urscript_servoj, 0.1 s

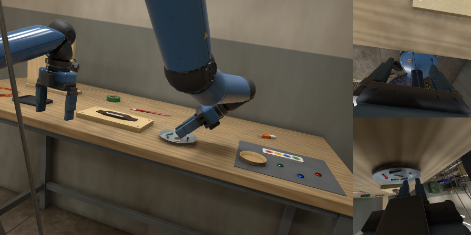R joints 18 28 58 39 -111 62, 529 -222 40, -20 68 -70, -96 -28 0, 19. L joints -14 -1 111 0 -114 -169, 402 133 49, -5 1 -100, -5 -100 -1, 94. Torso joints 743. Camera -222 -396 293, 93 24 -26, 29 -94 16
servoj([0.3125, 0.4898, 1.0167, 0.6810, -1.9310, 1.0817]) # right
rq_move(203) # right
servoj([-0.2515, -0.0091, 1.9406, -0.0020, -1.9839, -2.9429]) # left
rq_move(0) # left
set_torso([0.743])

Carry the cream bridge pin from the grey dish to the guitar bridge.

servoj([0.3103, 0.4986, 0.9799, 0.6662, -1.9072, 1.0530]) # right
rq_move(227) # right
